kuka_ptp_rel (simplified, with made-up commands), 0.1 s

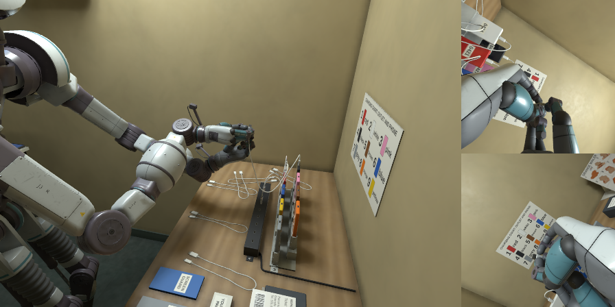R joints 49 3 -55 97 -52 -81 155, 781 126 367, 93 35 -1, 35 -93 1, 2, tips 24 42 133, 27 73 136, 9 56 78. L joints 42 32 -52 93 88 47 94, 774 125 345, 40 -35 85, -91 -29 31, 0, tips 22 -48 153, 25 -70 155, 9 -54 83. Torso joints 542. Base. Camera 611 -797 718, 9 89 -44, 100 -10 2

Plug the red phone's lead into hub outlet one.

R: GRIP(3.9)
R: SET_thumb({thumb_x 0.1, thumb_y -1.2, thumb_z 0.0})
L: GRIP(0.5)
